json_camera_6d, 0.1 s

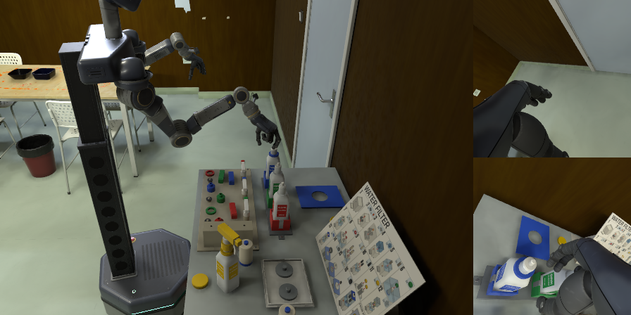R 128 -58 1518, -1 86 51, 93 19 -30, 47, tips 15 16 124, 24 78 125, 6 78 126, -10 40 65, -21 39 59. L -219 -458 1994, 0 85 53, -59 43 -68, 96, tips 15 12 123, 21 -106 124, 4 -106 125, -13 -107 122, -28 -104 102. Base. Camera 986, 0 -85 -53
{"right": {"position": [0.128, -0.058, 1.518], "rotation": [0.356, -0.474, 0.805, 0.935, 0.186, -0.303], "gripper": 0.047, "thumb": [0.015, 0.016, 0.124], "index": [0.024, 0.078, 0.125], "middle": [0.006, 0.078, 0.126], "ring": [-0.010, 0.040, 0.065], "little": [-0.021, 0.039, 0.059]}, "left": {"position": [-0.219, -0.458, 1.994], "rotation": [0.806, 0.316, -0.500, -0.592, 0.426, -0.684], "gripper": 0.096, "thumb": [0.015, 0.012, 0.123], "index": [0.021, -0.106, 0.124], "middle": [0.004, -0.106, 0.125], "ring": [-0.013, -0.107, 0.122], "little": [-0.028, -0.104, 0.102]}, "base": [0.000, 0.000, 0.000]}

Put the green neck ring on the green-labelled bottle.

{"right": {"position": [0.092, -0.023, 1.508], "rotation": [0.459, -0.448, 0.767, 0.888, 0.241, -0.391], "gripper": 0.047, "thumb": [0.015, 0.015, 0.124], "index": [0.024, 0.077, 0.125], "middle": [0.006, 0.078, 0.126], "ring": [-0.010, 0.041, 0.065], "little": [-0.021, 0.039, 0.059]}, "left": {"position": [-0.219, -0.458, 1.994], "rotation": [0.806, 0.317, -0.500, -0.592, 0.428, -0.683], "gripper": 0.096, "thumb": [0.015, 0.012, 0.123], "index": [0.021, -0.106, 0.124], "middle": [0.004, -0.106, 0.125], "ring": [-0.013, -0.107, 0.122], "little": [-0.028, -0.104, 0.102]}, "base": [0.000, 0.000, 0.000]}
